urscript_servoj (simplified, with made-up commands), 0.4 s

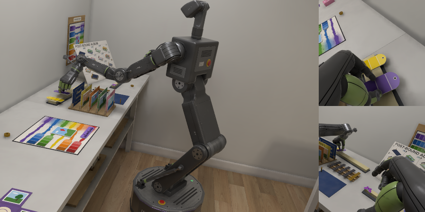R joints 20 30 -5 115 82 -75 -12, 439 -119 224, -1 58 -82, 64 63 44, 50, tips 15 2 124, 15 91 125, 6 44 74, -10 40 66, -21 39 60. L joints 47 17 5 49 -30 -89 102, 586 509 61, 27 9 -96, 39 -92 3, 11, tips 15 -28 125, 15 -63 126, 7 -44 64, -10 -41 58, -21 -41 52. Torso joints 457. Base. Camera -903 1588 727, 53 -77 -36, -77 -61 16
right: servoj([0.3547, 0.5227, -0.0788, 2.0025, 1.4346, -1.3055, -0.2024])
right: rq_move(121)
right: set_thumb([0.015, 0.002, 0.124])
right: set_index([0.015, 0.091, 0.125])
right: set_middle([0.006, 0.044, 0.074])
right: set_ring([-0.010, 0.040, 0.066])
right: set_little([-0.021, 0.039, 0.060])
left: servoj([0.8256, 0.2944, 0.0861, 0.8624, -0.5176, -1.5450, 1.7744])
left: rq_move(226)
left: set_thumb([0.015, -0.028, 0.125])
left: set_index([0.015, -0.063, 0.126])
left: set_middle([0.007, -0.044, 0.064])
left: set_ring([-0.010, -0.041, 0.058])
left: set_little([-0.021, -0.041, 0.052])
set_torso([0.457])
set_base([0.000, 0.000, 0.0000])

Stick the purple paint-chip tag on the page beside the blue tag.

right: servoj([0.3532, 0.5225, -0.0789, 2.0022, 1.4343, -1.3049, -0.2035])
right: rq_move(122)
right: set_thumb([0.015, 0.003, 0.125])
right: set_index([0.015, 0.092, 0.126])
right: set_middle([0.006, 0.044, 0.073])
right: set_ring([-0.010, 0.041, 0.066])
left: servoj([0.7098, 0.4011, 0.1038, 1.2520, -0.3616, -1.6500, 1.4390])
left: rq_move(255)
left: set_thumb([0.015, -0.038, 0.122])
left: set_index([0.016, -0.053, 0.123])
left: set_middle([0.007, -0.045, 0.064])
left: set_ring([-0.010, -0.041, 0.057])
set_base([0.000, 0.000, 0.0001])
